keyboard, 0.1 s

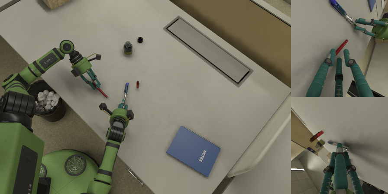R -52 1077 460, 8 57 82, -6 82 -57, 23. L -188 1074 561, 56 63 -54, 45 -78 -43, 25. Camera 1103, 5 90 42, 100 -5 0

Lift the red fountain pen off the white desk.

R> r7 s2 L> f2 s1
